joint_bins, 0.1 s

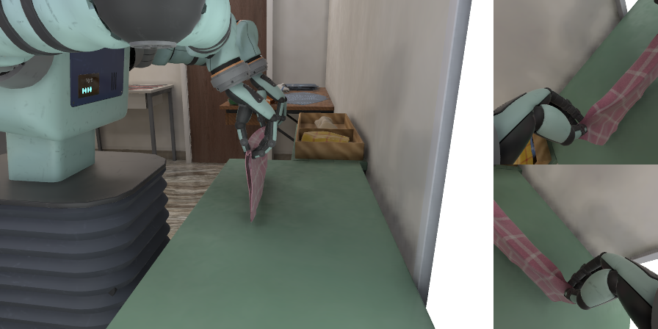R joints 93 47 -75 128 100 -110 135, 398 -50 132, -19 -1 -98, 98 2 -19, 0, tips 13 34 103, 17 47 104, 4 47 104. L joints 65 68 -50 138 98 -111 113, 402 174 133, -18 1 -98, -98 6 18, 0, tips 13 -34 103, 17 -47 104, 3 -47 104. Torso joints 223. Base. Camera 489 -668 297, -15 95 -29, 99 15 -1

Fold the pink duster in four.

129 129 129 129 130 129 127 0 128 128 128 128 128 128 128 128 128 129 130 129 129 132 128 127 0 128 128 128 128 128 128 128 128 128 128 128 128 128
